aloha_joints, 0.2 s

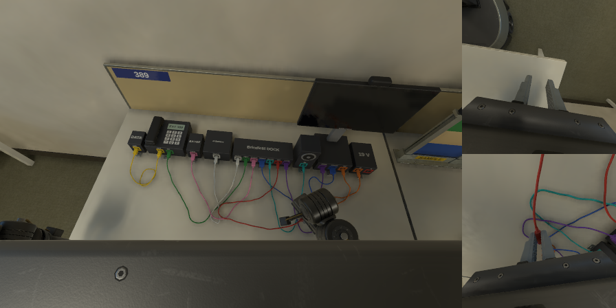R joints -15 19 -25 120 6 -98 83, 291 -252 86, 8 -14 -99, 86 52 0, 10. L joints -31 70 -14 106 -47 -28 81, 198 530 76, 1 1 -100, 18 98 1, 30. Torso joints 900. Base. Head 0 60. Camera 117 -1 829, 50 0 -87, 0 -100 0
[-0.546, 1.230, -0.244, 1.843, -0.827, -0.486, 1.417, 0.27, -0.266, 0.336, -0.441, 2.097, 0.108, -1.707, 1.443, 0.09, 0.900, 0.000, 0.000, 0.000, 0.001, 1.046]

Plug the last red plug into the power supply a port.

[-0.544, 1.229, -0.245, 1.841, -0.829, -0.486, 1.416, 0.27, -0.309, 0.223, -0.156, 2.067, 0.117, -1.638, 0.946, 0.00, 0.900, 0.000, 0.000, 0.000, 0.000, 1.044]
